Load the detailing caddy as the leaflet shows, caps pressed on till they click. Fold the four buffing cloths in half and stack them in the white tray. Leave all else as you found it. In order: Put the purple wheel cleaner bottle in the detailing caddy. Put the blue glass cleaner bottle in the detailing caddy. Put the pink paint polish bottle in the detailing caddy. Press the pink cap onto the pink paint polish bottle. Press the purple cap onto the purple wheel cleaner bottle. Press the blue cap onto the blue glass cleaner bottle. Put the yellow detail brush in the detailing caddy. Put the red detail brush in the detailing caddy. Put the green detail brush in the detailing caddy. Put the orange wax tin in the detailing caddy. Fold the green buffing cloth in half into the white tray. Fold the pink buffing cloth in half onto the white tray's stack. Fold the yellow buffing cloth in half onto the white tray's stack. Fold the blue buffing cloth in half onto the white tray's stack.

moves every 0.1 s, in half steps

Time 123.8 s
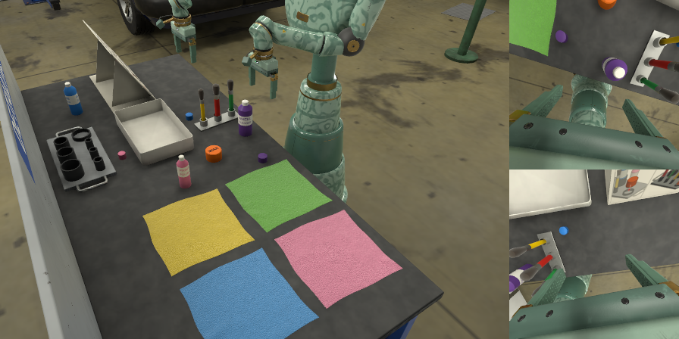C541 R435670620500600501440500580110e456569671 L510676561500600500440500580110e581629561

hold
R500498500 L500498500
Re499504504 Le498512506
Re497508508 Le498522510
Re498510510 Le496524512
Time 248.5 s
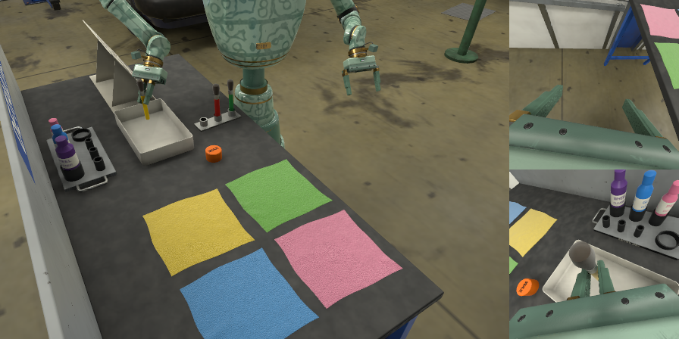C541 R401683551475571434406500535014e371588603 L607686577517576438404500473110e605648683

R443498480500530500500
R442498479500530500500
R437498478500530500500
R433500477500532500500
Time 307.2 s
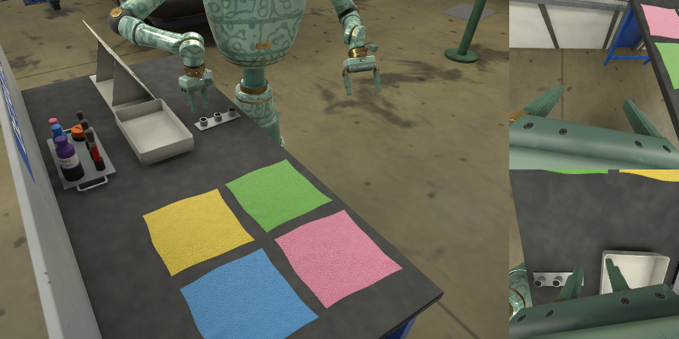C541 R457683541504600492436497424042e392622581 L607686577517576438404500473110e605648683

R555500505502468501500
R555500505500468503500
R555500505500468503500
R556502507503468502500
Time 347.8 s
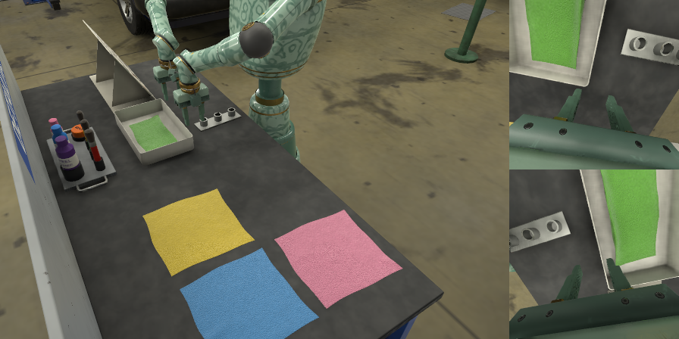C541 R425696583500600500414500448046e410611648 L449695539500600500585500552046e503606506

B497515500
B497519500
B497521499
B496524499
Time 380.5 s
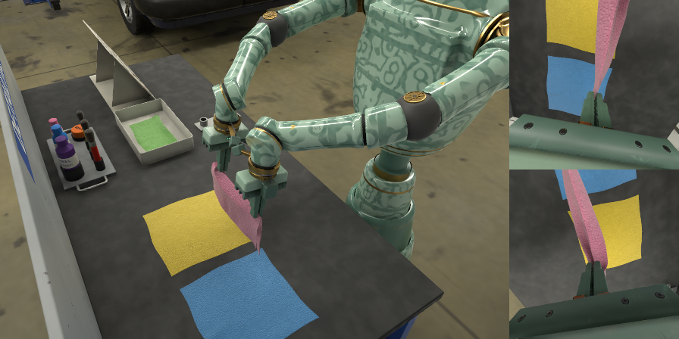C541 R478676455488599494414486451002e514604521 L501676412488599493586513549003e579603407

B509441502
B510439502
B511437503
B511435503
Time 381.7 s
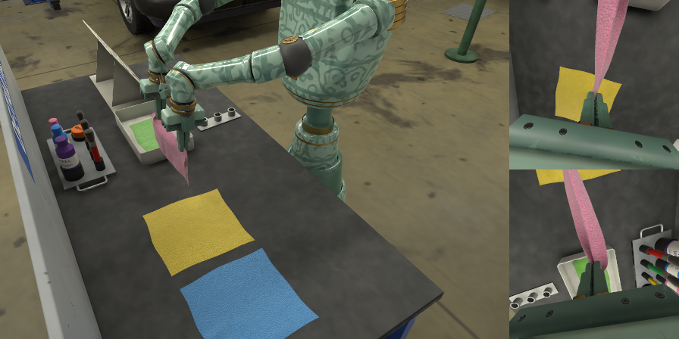C541 R424676519488599493415486449002e459604586 L447676477489599493585513551003e526603473

B510437503
B510440502
B510442502
B509446502
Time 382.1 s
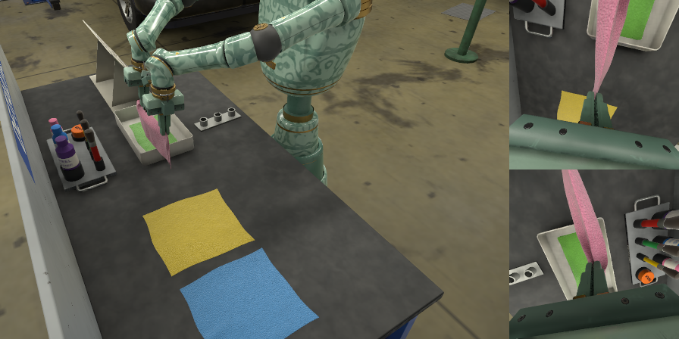C541 R407676539488599493416486448002e441604606 L431676497489599493585513552003e509603494

B508449502
B507454502
B507458502
B506461502
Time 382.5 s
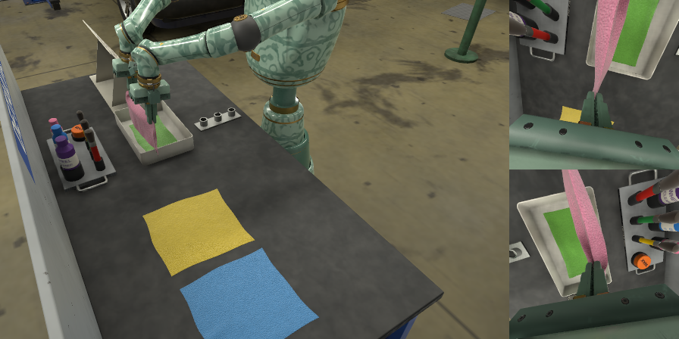C541 R395676553488599493416486448002e428604621 L418676511489599493584513552003e496603510

B505465501
B505471501
B504476501
B503481501
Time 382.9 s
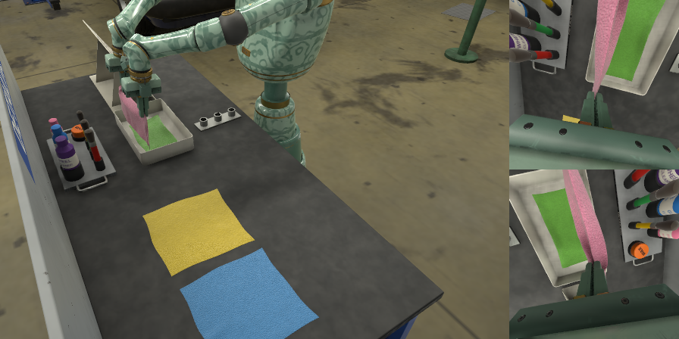C541 R387676562488599493416486448002e419604631 L411676520489599493584513552003e487603520

B502486500
B501491500
hold
hold
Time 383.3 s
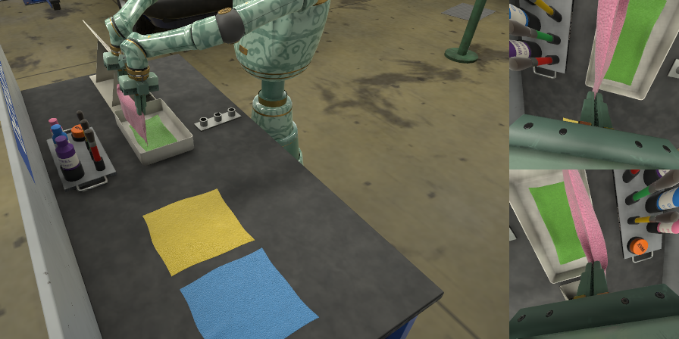C541 R385676565488599493416486448002e416604635 L408676523489599493584513552003e485603523

hold
hold
hold
hold
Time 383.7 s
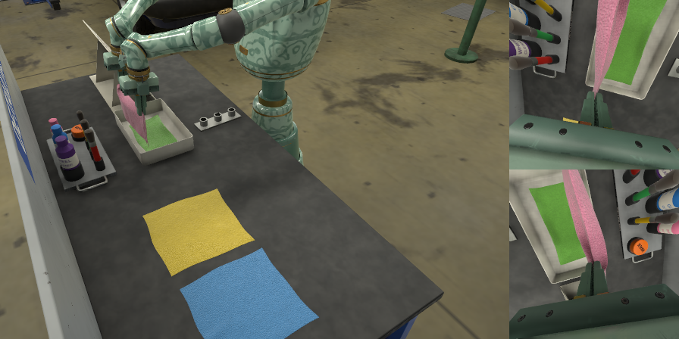C541 R385676565488599493416486448002e416604634 L409676523489599493584513552003e485603523

hold
hold
hold
hold
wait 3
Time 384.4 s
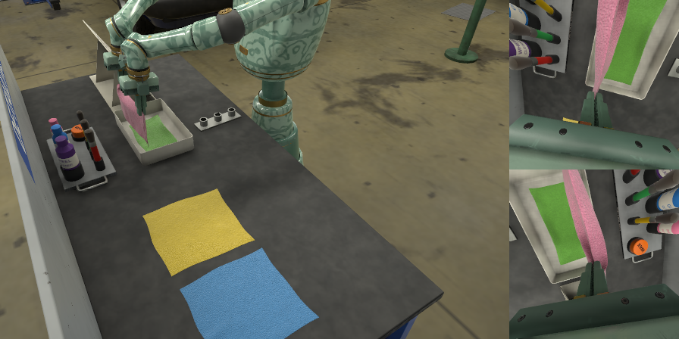C541 R385676565488599493416486448002e416604634 L409676523489599493584513552003e485603523

R498506503 L496506502
R493514507499500502500 L491514506499500502500
R488524511498500503500 L488522511498500503500
R486530512498500503500 L486528512498500503500
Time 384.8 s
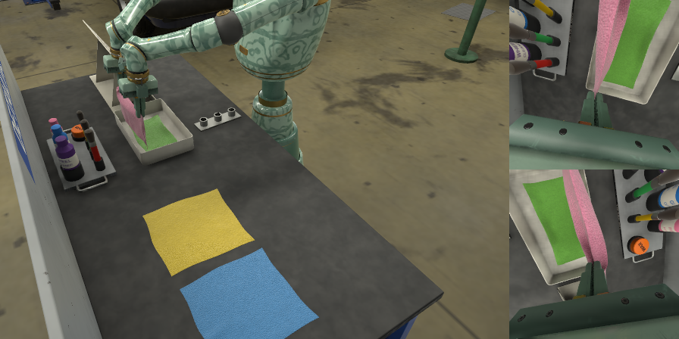C541 R383680566487599492416485448002e416606635 L407680524488599492584515552003e483605526

R490534510498500503500 L489534512498500503500
R494534508498500503500 L494534508498500506500
R500534507497500505500 L501536506498500506500
R505534506497500505500 L507534505497500505500
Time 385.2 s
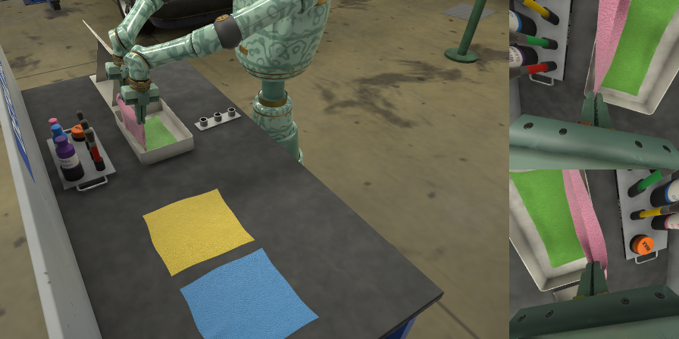C541 R382688568484598490417481448002e417610637 L406688526484598490583518552003e483609530

R511534508497500505500 L512532511497500505500
R515532510497500505500 L516530511497500505500
R520528514497500505500 L519526511497500505500
R524524514497500508500 L524524512495500507500
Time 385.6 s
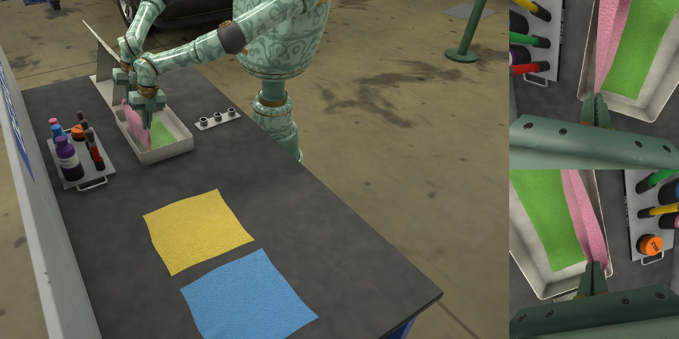C541 R385695570481597488417477449002e416614640 L409694528481597488583523551003e485612527

R524522514497500508500 L526524516495500507500
R524522514497500505500 L526522516498500506500e514500480
R520520514497500505500 L521520512498500506500
R518518510 L516516509498500503500
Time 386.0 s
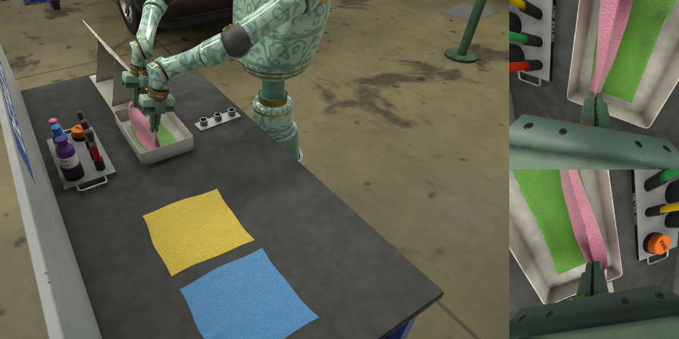C541 R390700573476596485419472449002e415616645 L414699531476596486582528551003e489613522

R513514509499500502500 L514514508499500502500
R510508507499500502500 L511508505499500502500
R505504503499500502500 L506504502
R502500501e497494498
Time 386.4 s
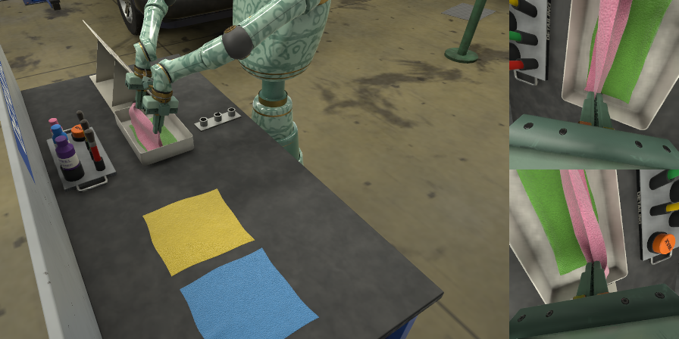C541 R392702574475596485419471449002e415617647 L415701532475596485581529550003e490614521

hold
hold
hold
hold
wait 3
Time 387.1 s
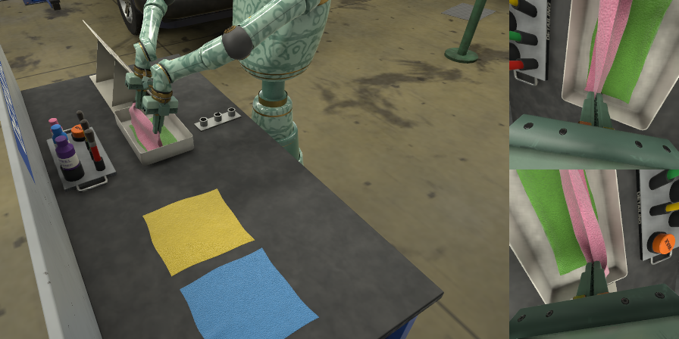C541 R392702574475596485419471449002e415616647 L415701532475596485581529550003e490614521

R505506503499500502500 L507504505499500502500
R511512508498500503500 L511512508498500503500
R518518513497500505500 L518518510497500505500
R520522514497500505500 L521522512497498505500
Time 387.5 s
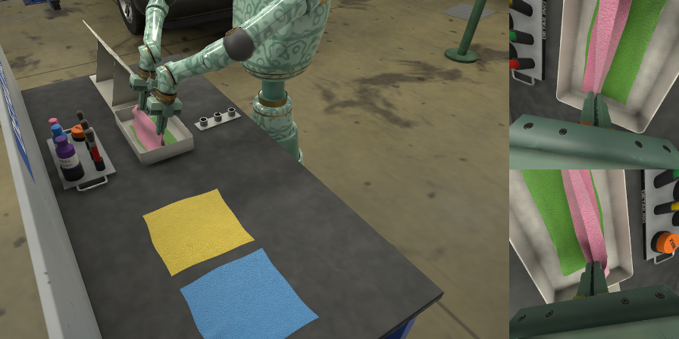C541 R395705576473595483420468450002e415618649 L418704534473595483581532550003e491615521

R521522512497502505500 L522524513497498505500
R522524513498502506500 L524524514497500505500
R521524515498500506500 L522522513497500505500
R522524513497500505500 L522524513497500505500
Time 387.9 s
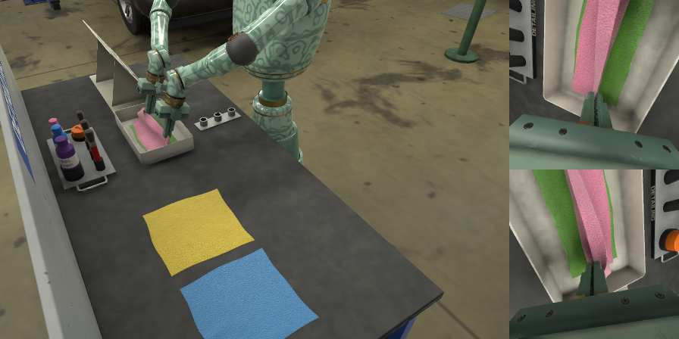C541 R399710579469593481421464451002e416621651 L423709537470593481579536550003e493618520

R524524514497500505500 L522524513497500505500
R521524515497500505500 L522522513497500505500
R518522513497500505500 L521520512497500505500
R516516509 L518518510
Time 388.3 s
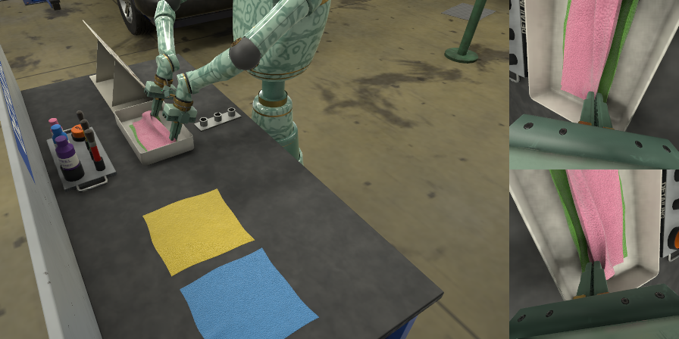C541 R404715582466592479422460452002e417625654 L427714540466592479578540549003e496622520

R514512508498500503500 L513514506499500502500
R508510506 L509508504499500502500
R505506503 L505504503
hold
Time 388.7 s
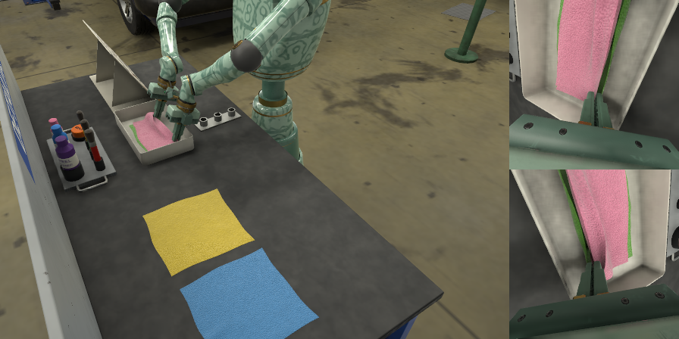C541 R405717583465591478422459452002e418627655 L429716541466591478577541548003e497623520

hold
hold
R500498500502500501515 L500498500500500500514
hold
R502500501500500500500
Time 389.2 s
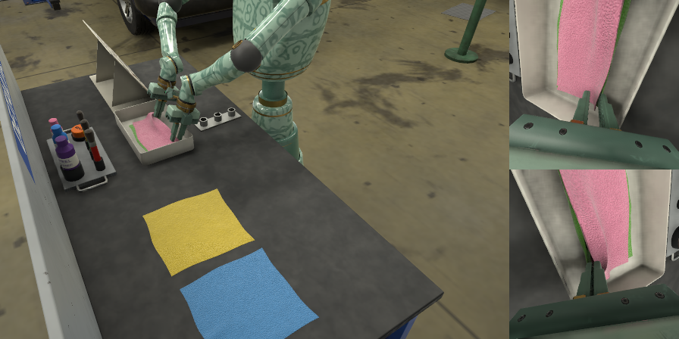C541 R405717583465591479422459452002e418627655 L429716541466591478577541548017e496623520

R502500501
hold
R500498500
R502494501 L503494500
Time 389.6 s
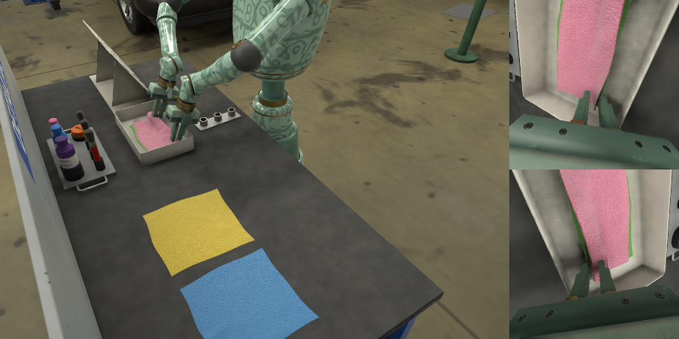C541 R405717583465591479422459452017e418627655 L429716541466591478577541548017e496623520

R505486503501500498500 L506486502501500498500
R508480506502500497500 L508480506
R508478506 L508480506502500497500
R508478506501500498500 L509480504
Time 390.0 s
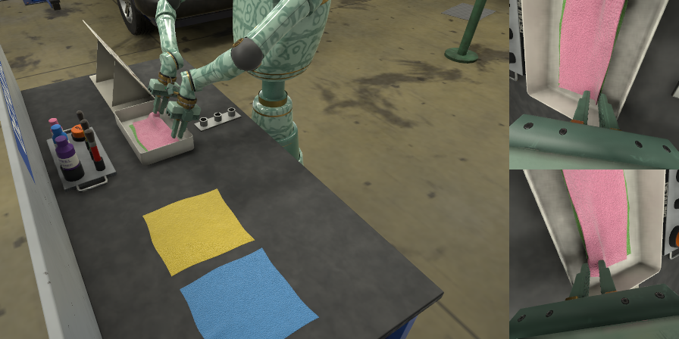C541 R406713584466592480422461451017e417625656 L430713541467592479578539549017e497621518

R508478506502500497500 L509480504502500497500e498480489
R505482503 L507482505
R502492501
hold
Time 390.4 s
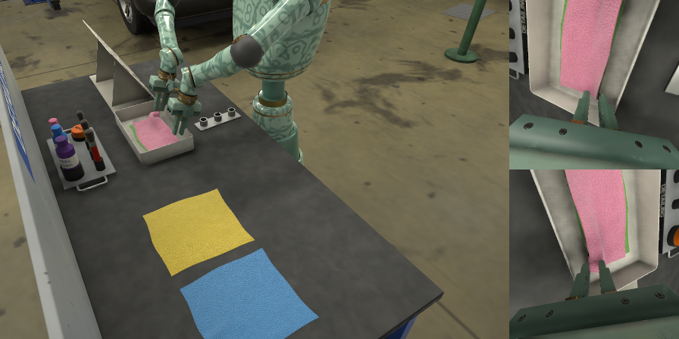C541 R408710584468593480421462451017e416623657 L431709542468593480579538549017e497618516

hold
R498500503502498497492
R495500504503498495500
R491500506505500493500
